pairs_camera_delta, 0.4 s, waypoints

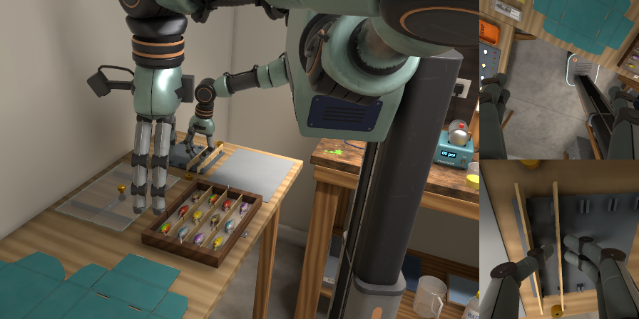R -144 -19 1592, -17 85 49, -91 -33 25, 13, tips 0 -15 146, 12 14 146, -12 14 147. L -105 16 610, -6 88 46, 4 -46 89, 126, tips 0 75 145, 12 -74 147, -12 -74 147. Base. Camera 763, 7 -88 -46

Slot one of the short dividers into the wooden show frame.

R: position x=+0 y=+0 z=+0 rotation rx=+0.1 ry=+0.0 rz=+0.1 grip=-7 thumb thumb_x=+0 thumb_y=+5 thumb_z=+0 index index_x=+0 index_y=-4 index_z=+0 middle middle_x=+0 middle_y=-4 middle_z=+0 | L: position x=+0 y=+0 z=+0 rotation rx=+0.0 ry=+0.0 rz=-0.1 | base forward=+0 left=+0 turn_left=+0.0
